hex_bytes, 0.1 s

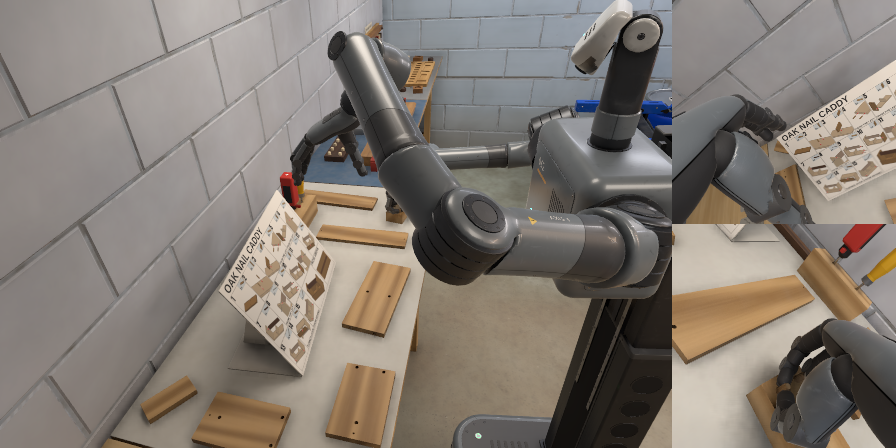R 145 856 1293, 0 100 0, -100 0 -7, 0, tips 17 35 107, 25 54 109, 6 44 65, -13 41 58. L -43 402 766, 0 100 0, 99 0 -11, 96, tips 17 13 122, 29 -106 123, 6 -107 125, -18 -107 121. Base. Camera 892, -5 57 82, 100 8 0

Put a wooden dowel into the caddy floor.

8008007E7800800800FFB800800800800800800800800800800800800800800800800800800000800800800800800800800800800800800800800800800
